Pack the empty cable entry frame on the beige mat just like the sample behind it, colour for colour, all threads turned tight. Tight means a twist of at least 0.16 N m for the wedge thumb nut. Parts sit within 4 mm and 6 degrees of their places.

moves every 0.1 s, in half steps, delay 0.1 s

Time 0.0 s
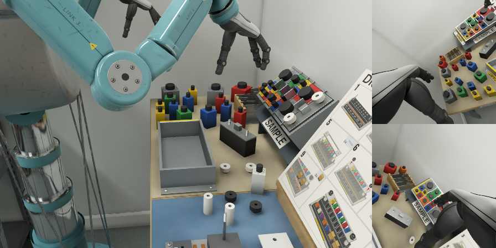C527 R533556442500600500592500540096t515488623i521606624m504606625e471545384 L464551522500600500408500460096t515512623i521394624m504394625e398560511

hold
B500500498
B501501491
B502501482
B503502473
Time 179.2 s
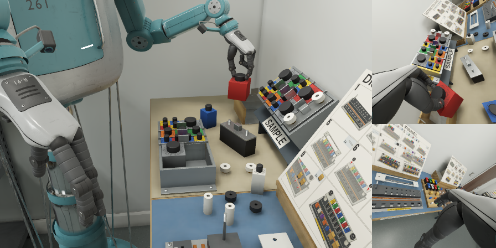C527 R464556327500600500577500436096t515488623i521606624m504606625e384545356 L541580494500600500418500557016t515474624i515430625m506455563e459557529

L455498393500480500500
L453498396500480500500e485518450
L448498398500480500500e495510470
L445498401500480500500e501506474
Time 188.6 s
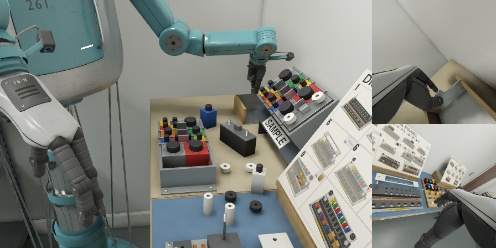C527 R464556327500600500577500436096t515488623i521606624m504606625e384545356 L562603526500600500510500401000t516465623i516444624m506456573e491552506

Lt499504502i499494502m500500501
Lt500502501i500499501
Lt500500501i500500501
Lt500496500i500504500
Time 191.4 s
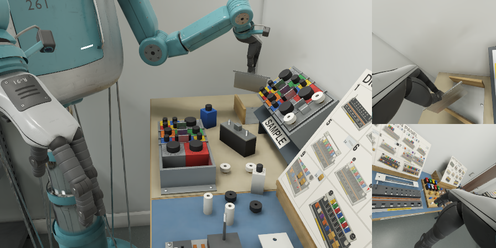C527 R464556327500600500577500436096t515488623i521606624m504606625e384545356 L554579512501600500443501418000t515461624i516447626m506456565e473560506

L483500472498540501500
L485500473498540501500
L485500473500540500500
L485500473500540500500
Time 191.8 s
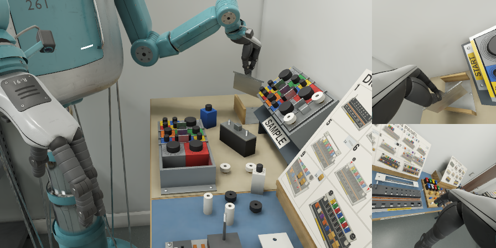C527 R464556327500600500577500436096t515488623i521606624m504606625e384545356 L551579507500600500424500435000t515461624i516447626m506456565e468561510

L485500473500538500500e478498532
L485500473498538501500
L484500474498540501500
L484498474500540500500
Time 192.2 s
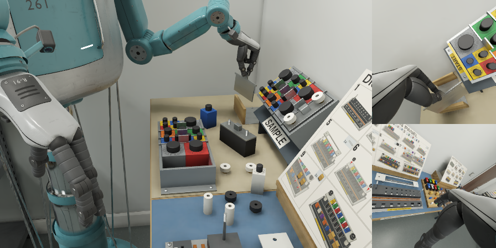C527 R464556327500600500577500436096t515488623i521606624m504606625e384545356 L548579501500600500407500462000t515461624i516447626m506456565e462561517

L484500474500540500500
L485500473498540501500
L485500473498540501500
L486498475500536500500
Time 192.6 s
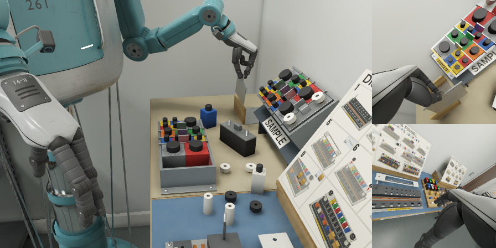C527 R464556327500600500577500436096t515488623i521606624m504606625e384545356 L544579496500600500401500487000t515461624i516447626m506456565e460560522

L490500485500522500500
Lt502493498m500499499
L499500498498502501500
hold
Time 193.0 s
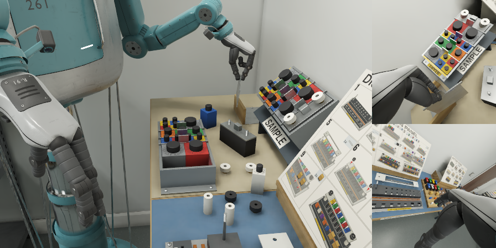C527 R464556327500600500577500436096t515488623i521606624m504606625e384545356 L542579492500600500400500505000t515461624i516447626m506456565e459559525

hold
L495500491502516499500
L490500480502532499500
L485500473500540500500
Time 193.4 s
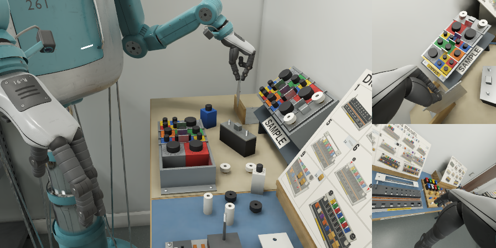C527 R464556327500600500577500436096t515488623i521606624m504606625e384545356 L542579491500600500401500513000t516461624i516447626m506455565e459558528

L485500473500540500500
L483500472500540500500
L484498474500540500500
L484498474498540501500
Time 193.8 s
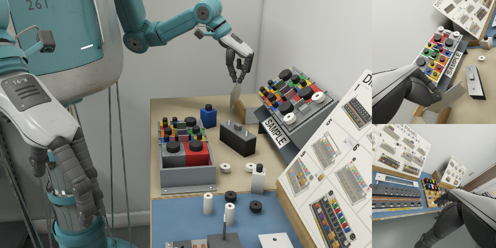C527 R464556327500600500577500436096t515488623i521606624m504606625e384545356 L539580485501600501409500541000t516461624i516447626m506455565e460555534

L485500473498538501500
L485500473500538500500
L485500473500540500500
L485500473498540501500
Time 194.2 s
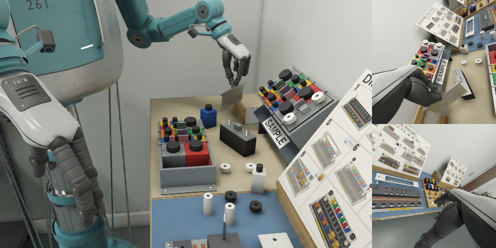C527 R464556327500600500577500436096t515488623i521606624m504606625e384545356 L536579480501600500422500562000t516461624i516447626m506455565e463553537

L485500473498540501500
L485498472500540500500
L481500469500538500500
L470500449500534500500
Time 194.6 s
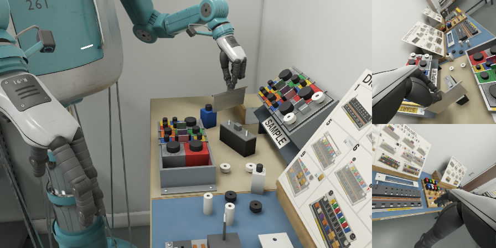C527 R464556327500600500577500436096t515488623i521606624m504606625e384545356 L533579474501600500443501582000t516461624i516447626m506455565e468549541

L457500427500532500500
L448498411500528500500
L446498403498526501500
L444498399498526501500e523526438
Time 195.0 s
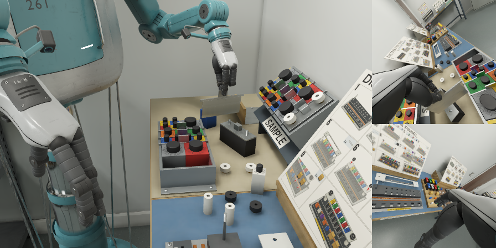C527 R464556327500600500577500436096t515488623i521606624m504606625e384545356 L523579458501600500466500594000t516461624i516447626m506455565e475551534

L442500398498526501500e520526428
L442498400500526500500e521522426
L442498400500526500500e519518422
L442500400500526500500e515516417
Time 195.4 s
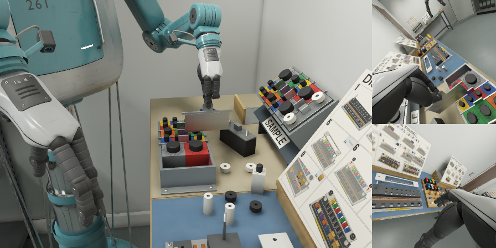C527 R464556327500600500577500436096t515488623i521606624m504606625e384545356 L511579437501600500485500599000t516461624i516447626m506455565e479556518

L446506405498526501500e510514419
L459524428498518501500
L475540456498510501500
L488532481
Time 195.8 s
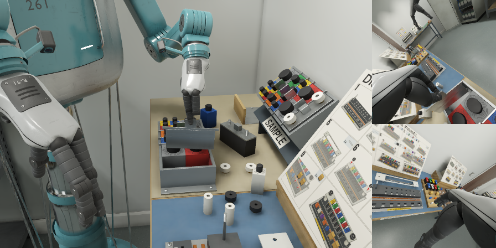C527 R464556327500600500577500436096t515488623i521606624m504606625e384545356 L502582420501600500499500600000t516461624i516447626m506455565e480558507

L496512495500502500500
hold
hold
hold
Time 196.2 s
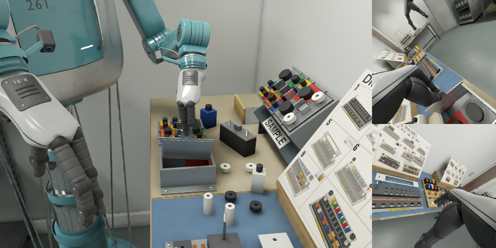C527 R464556327500600500577500436096t515488623i521606624m504606625e384545356 L500586418501600500502500600000t516461624i516447626m506455565e479558506

hold
hold
L499504496498504494500
L495506493498506490500
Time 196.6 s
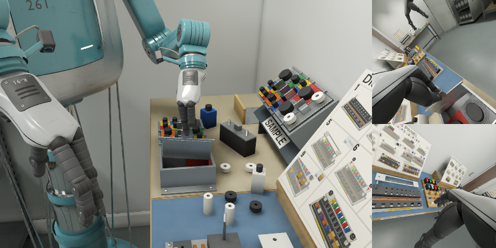C527 R464556327500600500577500436096t515488623i521606624m504606625e384545356 L500586418501600500502500600000t516461624i516447626m506455565e479558506

L496512495499504492500
L497516499
L500522500
L501528502500498500500
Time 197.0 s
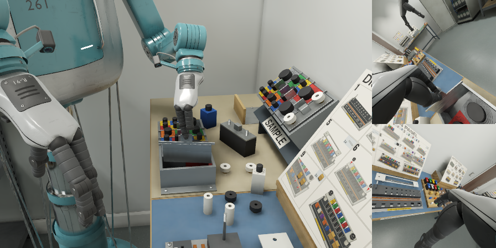C527 R464556327500600500577500436096t515488623i521606624m504606625e384545356 L500588417506600499505501600000t516461624i516447626m506455565e478559506

L499532509500488500500
L499534515500478500500
L499534520500472500500
L499534520499472498500
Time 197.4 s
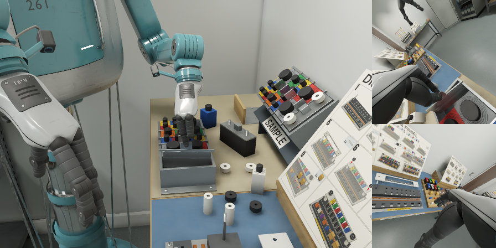C527 R464556327500600500577500436096t515488623i521606624m504606625e384545356 L500595419506600499494501600000t516461624i516447626m506455565e472560509

L500530517499482498500
L499522513
L499516509
L500512504
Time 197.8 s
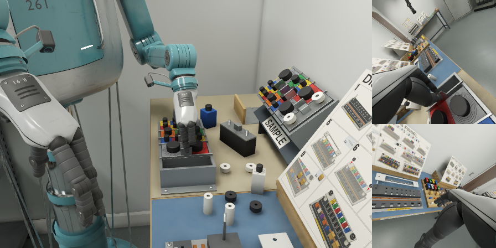C527 R464556327500600500577500436096t515488623i521606624m504606625e384545356 L500601422506600500483501599000t516461624i516447626m506455565e468561512

hold
L501506502503500501500
L501506502
Lt500494498
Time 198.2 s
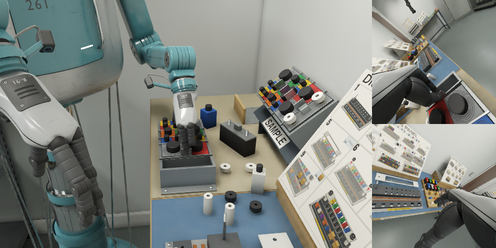C527 R464556327500600500577500436096t515488623i521606624m504606625e384545356 L500602422506600500483501599000t516461624i516447626m506455565e467561512

L501502502
L501484502
L501464502
L500450500
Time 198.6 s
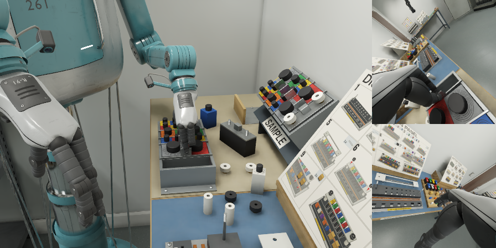C527 R464556327500600500577500436096t515488623i521606624m504606625e384545356 L500600423506600500483501599000t516461624i516447626m506455565e468561512

L500446500
L500448500
L500454500
L500472500e501500491
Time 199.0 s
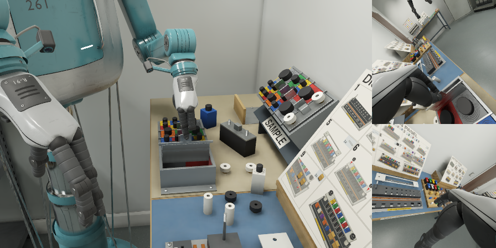C527 R464556327500600500577500436096t515488623i521606624m504606625e384545356 L500589423506600500483501599000t516461624i516447626m506455565e471560511

L500490500
L499498498
hold
hold
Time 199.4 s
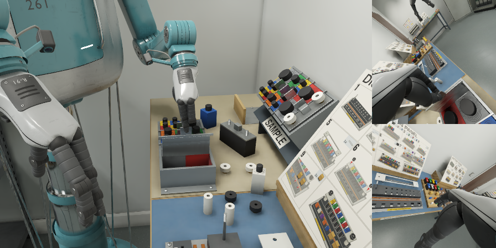C527 R464556327500600500577500436096t515488623i521606624m504606625e384545356 L500586423506600500483501599000t516461624i516447626m506455565e471560510

hold
hold
L500496494500508500500
L500494489500516500500
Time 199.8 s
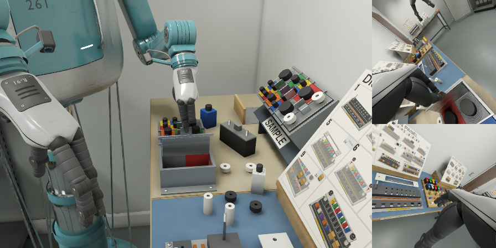C527 R464556327500600500577500436096t515488623i521606624m504606625e384545356 L500586423506600500483501599000t516461624i516447626m506455565e471560510

L502492484500520500500
L502492482500522500500
L501492485500522500500
L499494487500518500500
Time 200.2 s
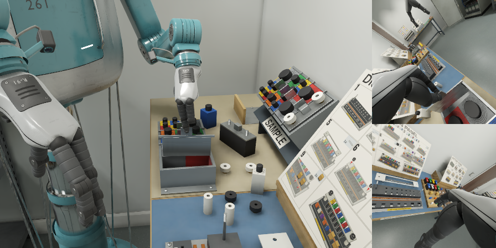C527 R464556327500600500577500436096t515488623i521606624m504606625e384545356 L500585419506600499499501600000t516461624i516447626m506455565e477559507

L501496491500510500500
hold
hold
hold
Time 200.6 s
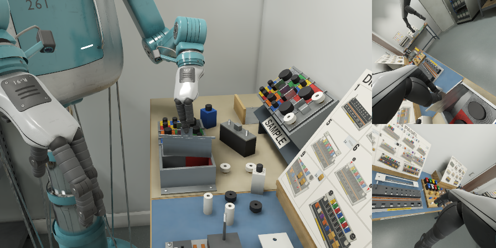C527 R464556327500600500577500436096t515488623i521606624m504606625e384545356 L500584418506600499505501600000t516461624i516447626m506455565e479558506

hold
hold
hold
L498506501500502500500
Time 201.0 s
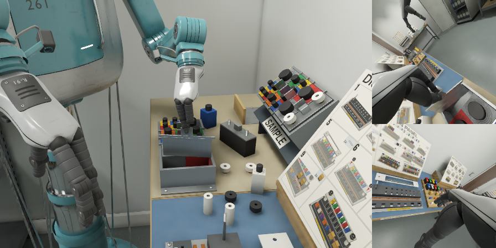C527 R464556327500600500577500436096t515488623i521606624m504606625e384545356 L500584418506600499505501600000t516461624i516447626m506455565e479558506

L499514503
L499518503
L500518500
L500522500
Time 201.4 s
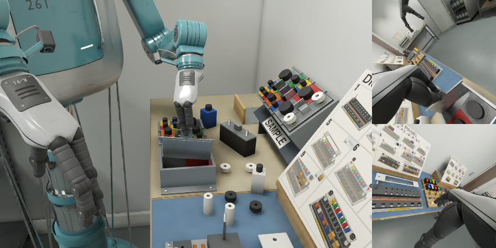C527 R464556327500600500577500436096t515488623i521606624m504606625e384545356 L500587418506600499506501600000t516461624i516447626m506455565e478558507

L501526502
L499532509500488500500
L499534515500476500500
L499536520500470500500
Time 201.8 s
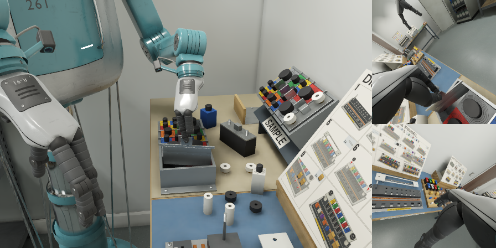C527 R464556327500600500577500436096t515488623i521606624m504606625e384545356 L500593419506600500500500600000t516461624i516447626m506455565e474560509

L499534520500472500500
L498528518500482500500
L499522513
L499516509
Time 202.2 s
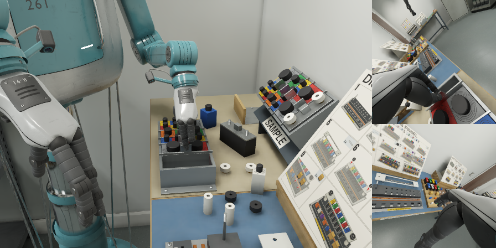C527 R464556327500600500577500436096t515488623i521606624m504606625e384545356 L500599423506600500485501599000t516461624i516447626m506455565e468561512

L501512504
hold
hold
hold
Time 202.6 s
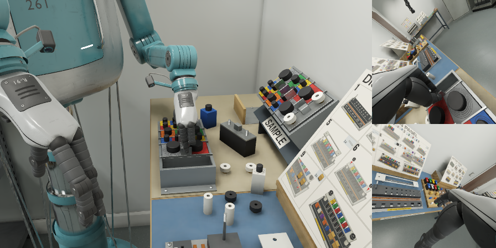C527 R464556327500600500577500436096t515488623i521606624m504606625e384545356 L500601424506600500484501599000t516461624i516447626m506455565e467561513

Lt500497499i501504499
Lt499500500i500501500
Lt500501500i500499500
Lt500502500i500498500
Lt501502500i500498500
Lt500503500i499497500
Lt500502500
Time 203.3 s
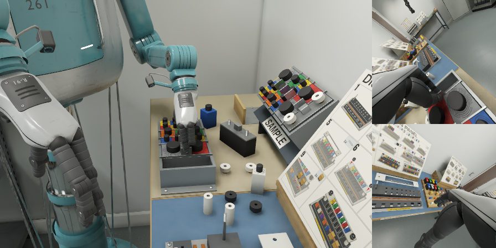C527 R464556327500600500577500436096t515488623i521606624m504606625e384545356 L500602424506600501484500599000t516463624i516445626m506455565e467561513

Lt500501500i500496500m500500502
Lm500501506
Li500498500m500501505
L501486504m500499504
